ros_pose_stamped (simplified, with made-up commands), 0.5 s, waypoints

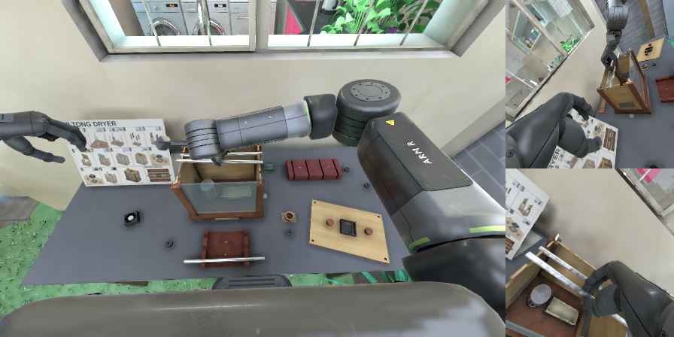R 431 95 261, 0 -2 -100, 100 -4 0, 7, tips 15 35 125, 24 58 125, 7 57 125, -11 42 57, -22 41 52. L 379 450 372, 12 -17 -98, -56 80 -20, 40, tips 15 -19 124, 24 -74 126, 6 -74 125, -10 -40 66, -22 -39 60. Base. Head -2 54. Camera 65 2 715, 59 -2 -81, -3 -100 0
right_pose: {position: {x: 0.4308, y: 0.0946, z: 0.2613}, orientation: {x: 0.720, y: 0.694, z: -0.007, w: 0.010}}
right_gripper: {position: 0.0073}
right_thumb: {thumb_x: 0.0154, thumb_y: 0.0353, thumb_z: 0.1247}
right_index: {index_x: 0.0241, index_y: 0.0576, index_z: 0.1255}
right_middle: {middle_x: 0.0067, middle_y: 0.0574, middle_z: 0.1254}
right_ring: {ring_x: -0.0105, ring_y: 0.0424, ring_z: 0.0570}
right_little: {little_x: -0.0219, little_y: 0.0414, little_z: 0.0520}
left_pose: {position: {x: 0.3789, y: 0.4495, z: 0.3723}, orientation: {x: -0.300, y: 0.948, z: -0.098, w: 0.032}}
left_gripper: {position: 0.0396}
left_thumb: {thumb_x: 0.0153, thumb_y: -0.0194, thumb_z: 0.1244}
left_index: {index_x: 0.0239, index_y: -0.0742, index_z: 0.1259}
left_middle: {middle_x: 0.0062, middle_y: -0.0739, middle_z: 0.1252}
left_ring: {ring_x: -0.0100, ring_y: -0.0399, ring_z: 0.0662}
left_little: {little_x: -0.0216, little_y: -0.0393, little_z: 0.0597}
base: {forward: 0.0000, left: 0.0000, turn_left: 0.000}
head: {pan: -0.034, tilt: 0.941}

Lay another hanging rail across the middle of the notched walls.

right_pose: {position: {x: 0.4310, y: 0.0939, z: 0.2558}, orientation: {x: 0.705, y: 0.710, z: -0.008, w: 0.010}}
right_gripper: {position: 0.0000}
right_thumb: {thumb_x: 0.0164, thumb_y: 0.0435, thumb_z: 0.1225}
right_index: {index_x: 0.0234, index_y: 0.0541, index_z: 0.1244}
right_middle: {middle_x: 0.0062, middle_y: 0.0537, middle_z: 0.1239}
right_ring: {ring_x: -0.0107, ring_y: 0.0426, ring_z: 0.0567}
right_little: {little_x: -0.0213, little_y: 0.0406, little_z: 0.0526}
left_pose: {position: {x: 0.3788, y: 0.4494, z: 0.3725}, orientation: {x: -0.300, y: 0.948, z: -0.098, w: 0.031}}
left_thumb: {thumb_x: 0.0153, thumb_y: -0.0196, thumb_z: 0.1244}
left_index: {index_x: 0.0238, index_y: -0.0743, index_z: 0.1259}
left_middle: {middle_x: 0.0061, middle_y: -0.0736, middle_z: 0.1252}
left_ring: {ring_x: -0.0100, ring_y: -0.0398, ring_z: 0.0662}
left_little: {little_x: -0.0214, little_y: -0.0393, little_z: 0.0598}
head: {pan: -0.035, tilt: 0.941}
